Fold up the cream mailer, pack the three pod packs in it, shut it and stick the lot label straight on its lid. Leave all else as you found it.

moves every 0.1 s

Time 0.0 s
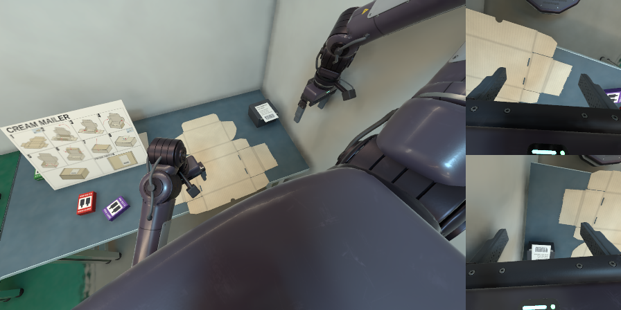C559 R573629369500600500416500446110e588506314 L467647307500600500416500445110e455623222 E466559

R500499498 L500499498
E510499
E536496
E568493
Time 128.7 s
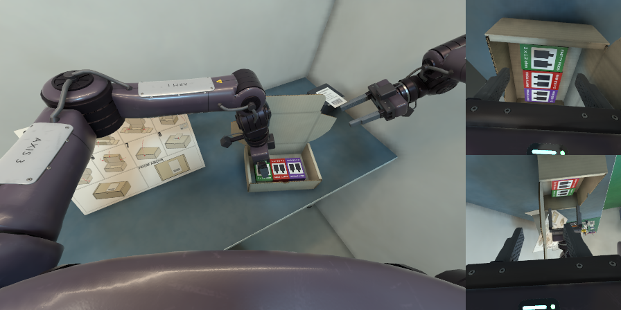C556 R592606356418557496504499400060e613537286 L528632334526596503498497600099e441555313 E500556

L457450501515508499500
L451451503521511499500
L453449504526514498500
L456448506529516498500
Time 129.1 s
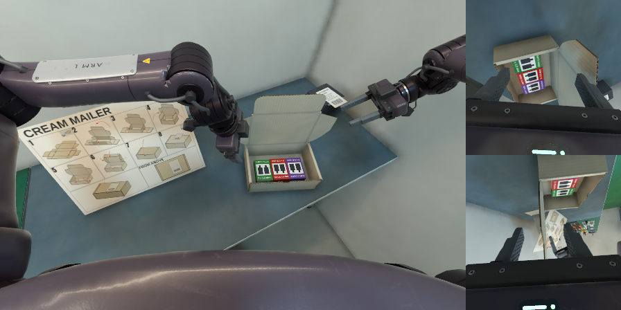C556 R592605356418557496504499400060e614537286 L508610337532589531515463592099e417542307 E500556

L461449509529518498500
L476459522526523499500e453497466
L494472537523527500500e473503478
L512488550517530501500
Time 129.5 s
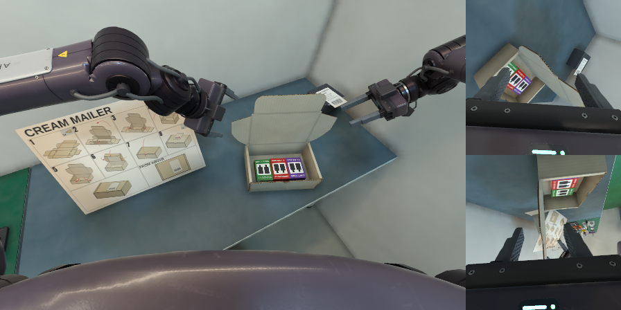C556 R592605357418557496504499400060e614537287 L502594350549573547543432560099e397540294 E500556

L523503554508530501500
L524516543492522499500
L521525527478514498500e546501531
L516524514475508498500e547499527
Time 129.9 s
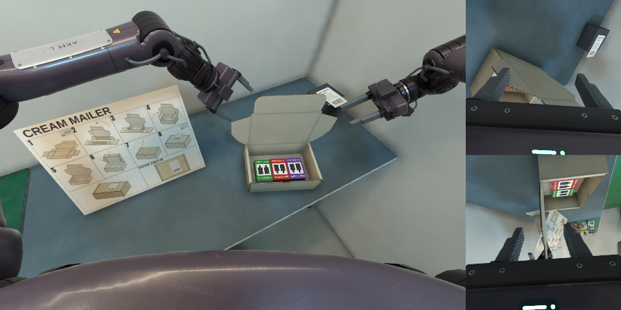C556 R592606356418557496504499400060e614537286 L511602366561578517559442555099e409542303 E500556

L510517507478503499500
L504510501486501500500
L501504499495500500500
hold
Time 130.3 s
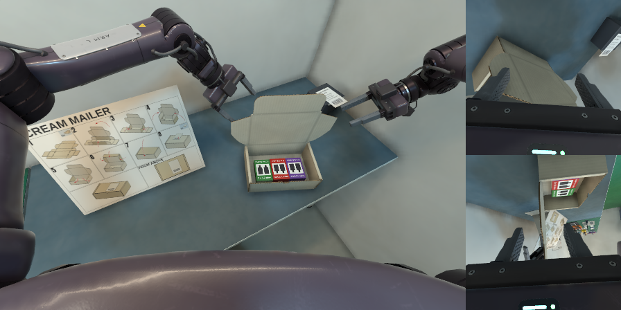C556 R592605356418557496504499400060e614537286 L514606368561579502560452564099e420543308 E500556

hold
hold
hold
L499499498
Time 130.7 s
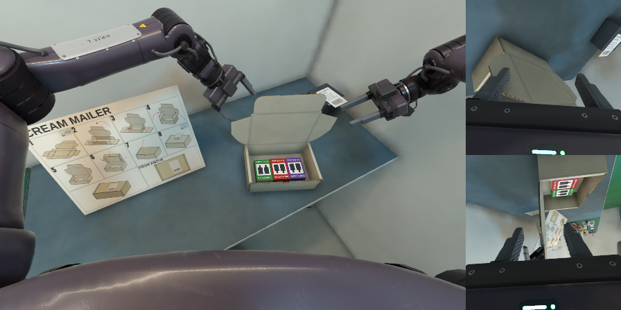C556 R592605356418557496504499400060e614537286 L514606368561579502560452564099e420543308 E500556

R498499497 L498499498
hold
R498498498 L498499498
hold
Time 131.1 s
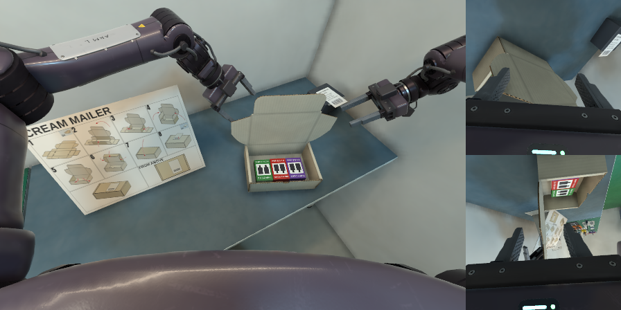C556 R592605356418557496504499400060e614537285 L513606368561579502560452564099e420543308 E500556

hold
R487501499500500500484 L498509494500500500461
R474502500499500500500 L496517491
R461504498 L496512494
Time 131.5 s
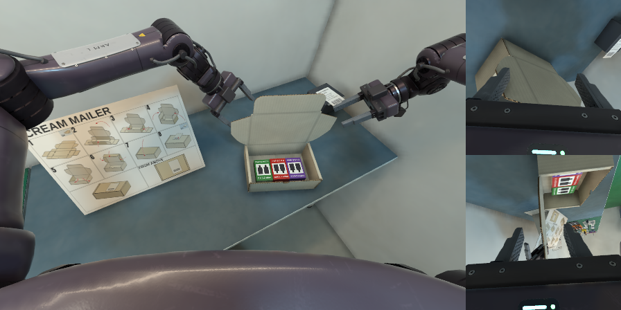C556 R584606357418557495504498400060e615538285 L512610365561579502560452564099e418545308 E500556

R451505496
R448505495 L499499498
R452504496
R470502498
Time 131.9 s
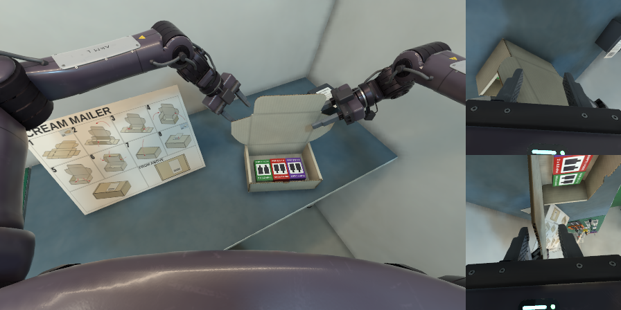C556 R563609356418557495504498400044e620546281 L512610365561579502560452564060e418545308 E500556

R489500499
hold
hold
R499499498500501500460
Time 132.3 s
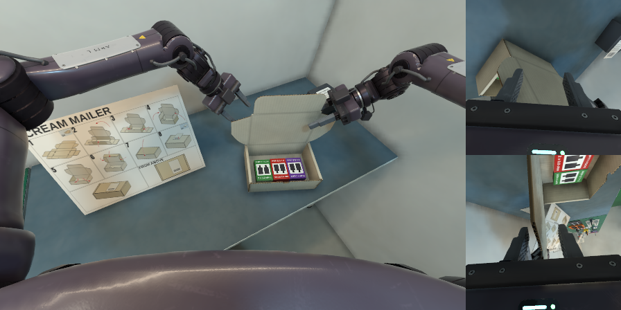C556 R563609356418557496504498400044e620547281 L512611365561579502560452564060e418545308 E500556

R499499498500501500460
R499499498501500500460
hold
R498499499500500500460
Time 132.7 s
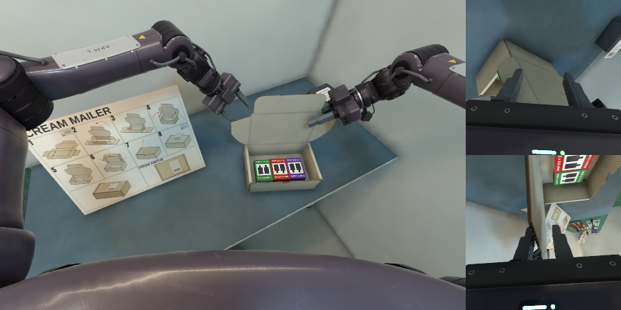C556 R563609356418557496503498400019e620547280 L512610365561579502560452564060e418545308 E500556

hold
hold
hold
hold
hold
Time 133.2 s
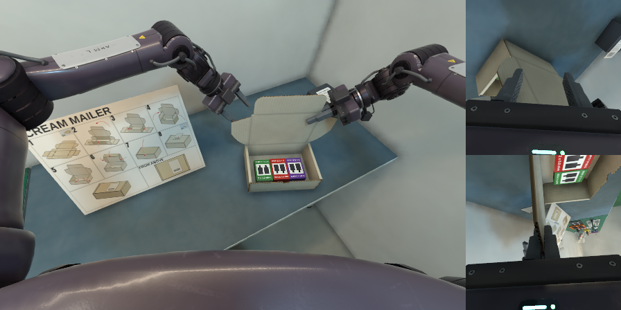C556 R562609356418557496503498400003e620547280 L512610365561579502560452564060e418545308 E500556

hold
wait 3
L499499497
L499499490
L499499481499499499500
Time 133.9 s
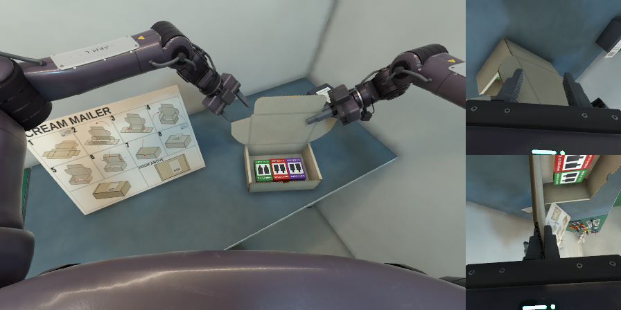C556 R562609356418557496503498400002e620547280 L512610364561579502560452564060e417545307 E500556

L504500470497496497500
L510502464494492494500
R499499499 L521505470488487488500
L527506481484484485500
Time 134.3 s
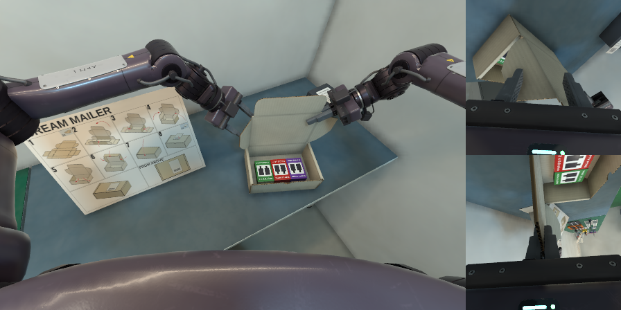C556 R563609355418557495505498400003e620547281 L517612352568573503547454575061e409553304 E500556

L519503491488489490500
L507500497496496496500
hold
hold
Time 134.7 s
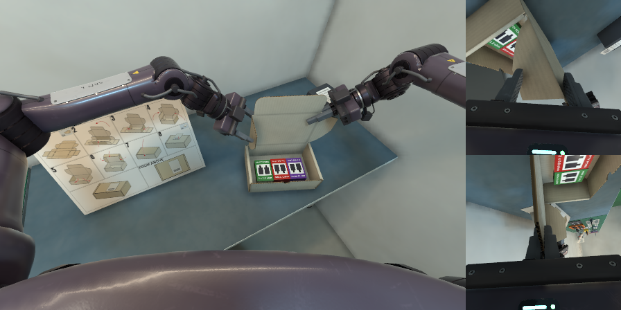C556 R563609356418557496504498400002e620547280 L522612349574567502535459584061e409558303 E500556

L501501500495496498460e504501503
L503503501488491497460
L506504503482486495460
L507505505478482493500
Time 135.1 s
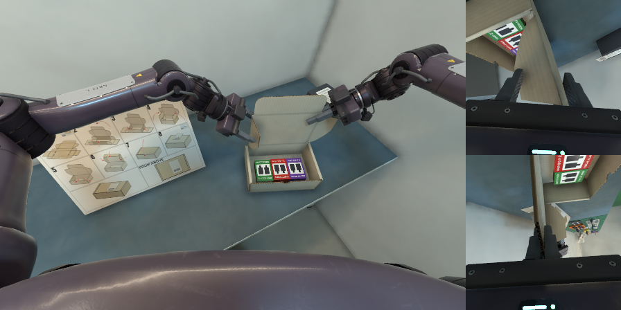C556 R563609356418557496504498400002e620547280 L524614350577564501522473594061e410561304 E500556

L507506506476481493500
L507505506478482493460
L504503504487488496466
L501501499496496499500
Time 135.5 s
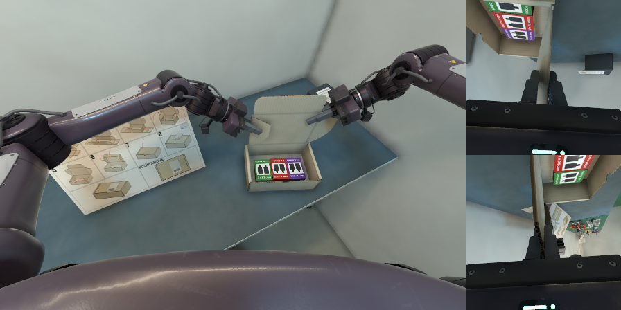C556 R563609355418557496503498400002e620547280 L527616353582558502496502600008e412568303 E500556

hold
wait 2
R499499499500501500540
R498499499500501500540
R498499499500501500540
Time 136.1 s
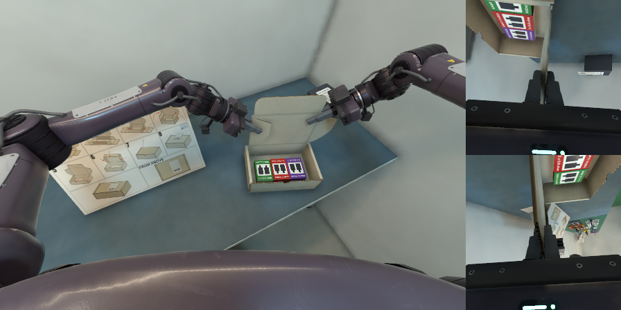C556 R563609355418557496504498400002e620547280 L527616353582558502496502600007e412568303 E500556

R499499499500501500540
R499499499500500500540
R499499499500500500538
hold
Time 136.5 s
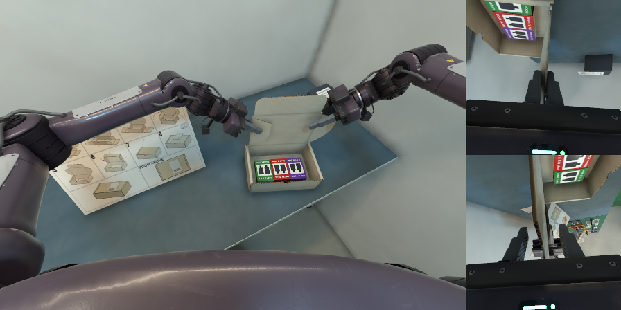C556 R563609356418557496504498400053e620547281 L527616353582558502496502600007e412568303 E500556

hold
hold
hold
R499494499501500497500
R497484498501500494500
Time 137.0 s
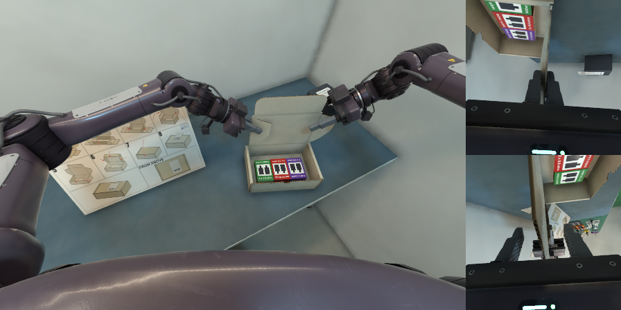C556 R563608356419558496504498400060e620546280 L527616353582558502496502600007e412568303 E500556

R494471497501500490500
R491460496502500485500
R481462494502500483500
R467474492501499483500
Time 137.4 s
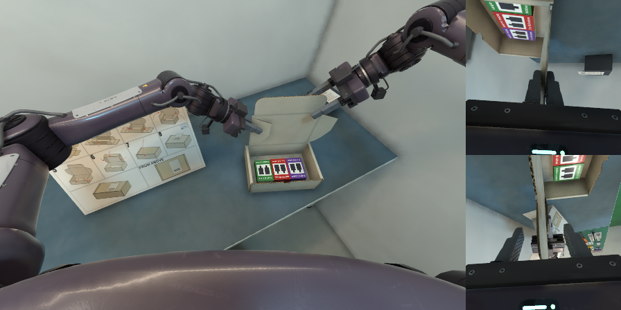C556 R558594354432574498503500400060e620538280 L527616353582558502496502600007e412568303 E500556

R456484491501499484500 L499501499
R452489490501500486500
R461492485501500490500e484487513
R476494476
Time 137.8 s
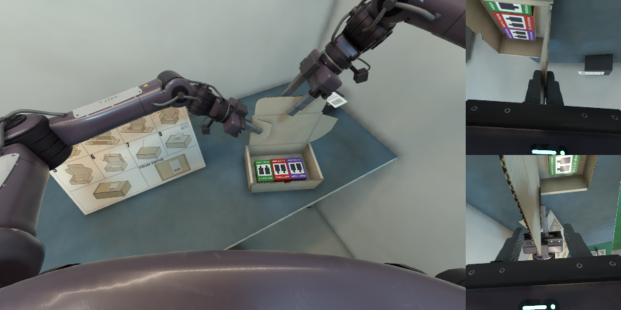C556 R540588350449586498504500400060e613531285 L527616353582557502497502600007e412568303 E500556

R490499472500500499500
R499506473
R500513476
R500521479
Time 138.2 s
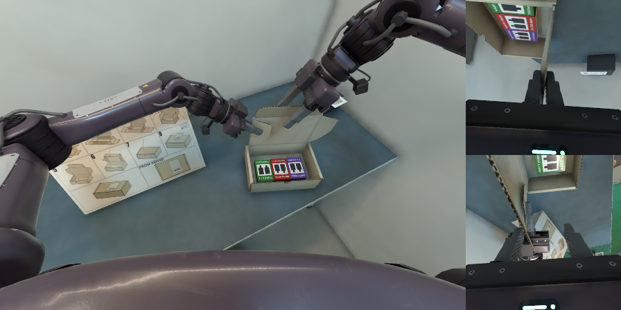C556 R537590340450587500503502400061e618534281 L527616352582558501498501600007e412568303 E500556

R500527482
R500531485
R500531491
R500529499
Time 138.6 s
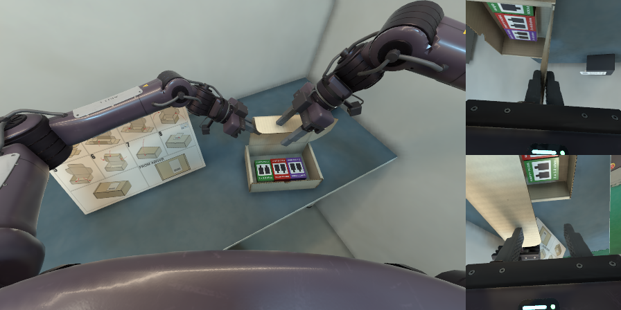C556 R537601335450587500503502400061e621539278 L527616353582558501498501600007e412568303 E500556

R500525505e494503509
R500519507
R500512506
R500507502
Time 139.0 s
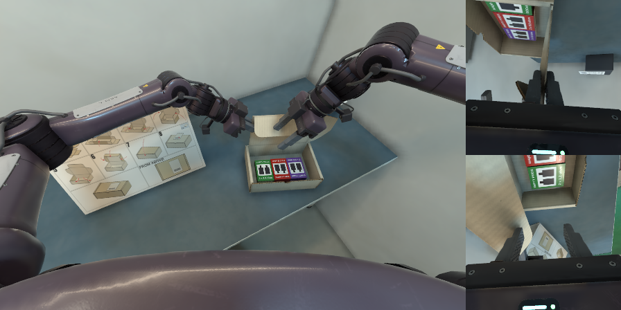C556 R537608338450586499504501400060e620540280 L527616353582557501497502600007e412569303 E500556

R505496495
R515480486
R526466491
R535461505
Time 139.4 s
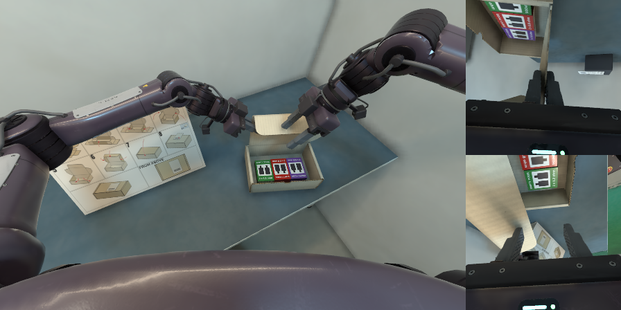C556 R543600334450587499504501400060e623538275 L527616353582557502497502600007e412569303 E500556

R541466517500499501500e499483495
R545476522500498501500e495474497
R546487527503494502500e491474502
R544496532508488503500e487481511
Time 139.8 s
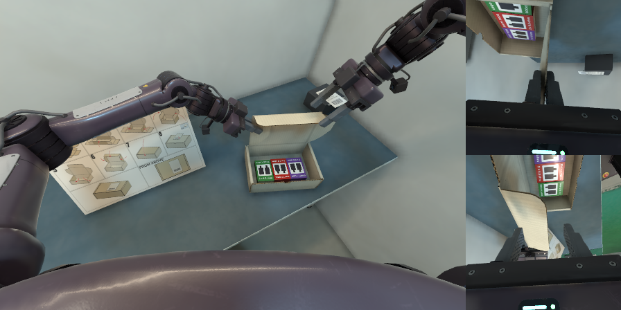C556 R563589344448585498508503400060e622529272 L527616353582557502497502600007e412569303 E500556

R538505537512482504500e482489522
R530512540516476505500
R522519539518473505500
R515524534519473505500
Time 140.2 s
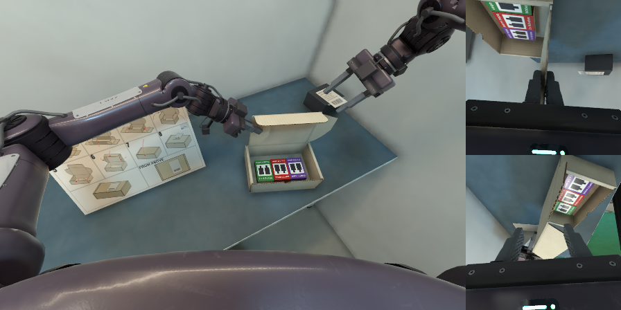C556 R577594361443582498540525412060e612526284 L527616353582557502497502600007e412569303 E500556

R505532525519474505500e478519530
R495541514518477504500
R492535498513484503500
R497517479507493502500
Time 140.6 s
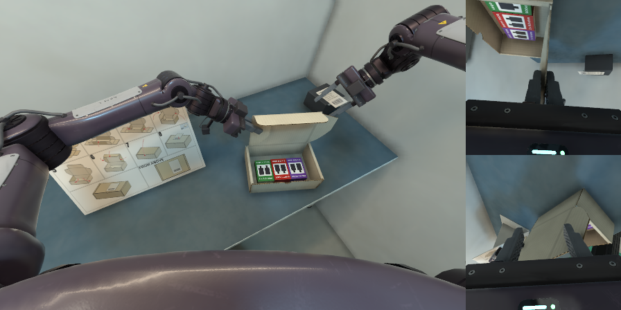C556 R578609367439579497563547439060e609534290 L527616353582557501497502600007e412568302 E500556

R497504467500501503500
R491502465494508505500
R482503472488512508500
R475505481484515511500
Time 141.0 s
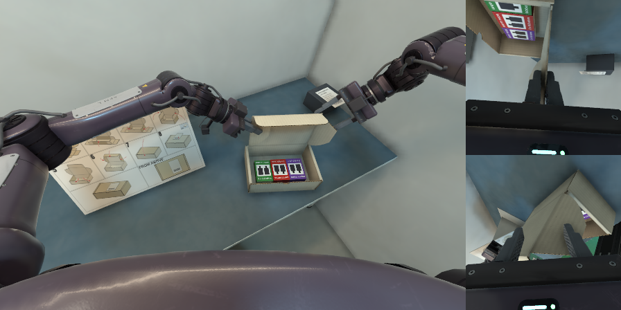C556 R574611355433574498554547430060e620538279 L527616353582557501498501600007e411568303 E500556

R478504489486513510500
R489501495493506505500
hold
hold
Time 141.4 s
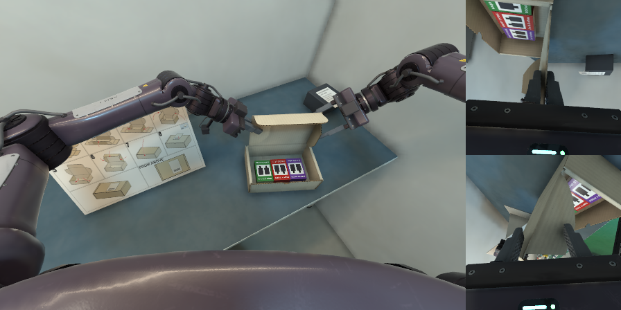C556 R569612352426567497541541419060e622543277 L527616353582557501497502600007e412568303 E500556

hold
R497501500495505501460
R494502502489510502460
R492504503482514504460
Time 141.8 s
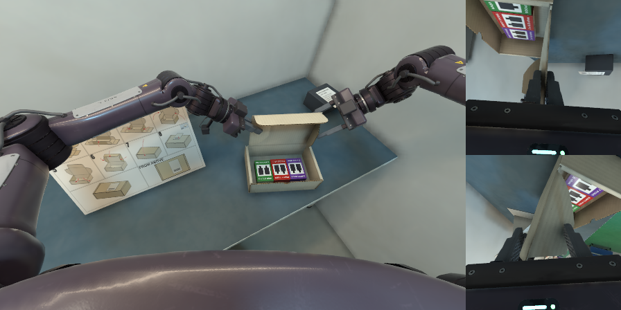C556 R567613353424565496531532411060e622544278 L527616353582557501497502600007e412568303 E500556

R490505504477517505500
R489506505475519505500
R490505505477518504460
R494503502486511502463
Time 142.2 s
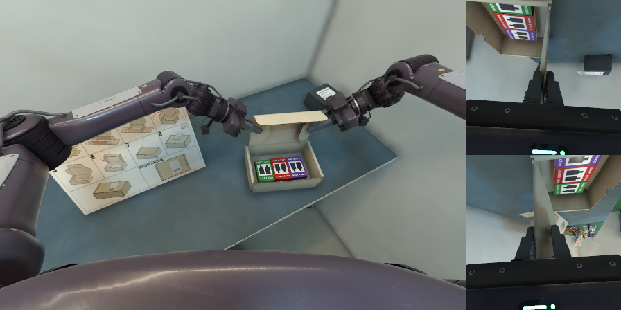C556 R564616355418557495505499400020e620550281 L527616353582557502496502600007e412569303 E500556

hold
R499500499
hold
hold
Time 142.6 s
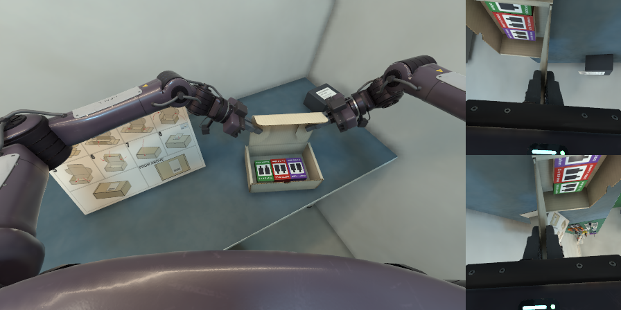C556 R564616355418557495505498400007e619550282 L527616353582557501497502600007e412569303 E500556

hold
hold
R499500500500502500500
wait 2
L498500499500500500540
L497499499500500500540
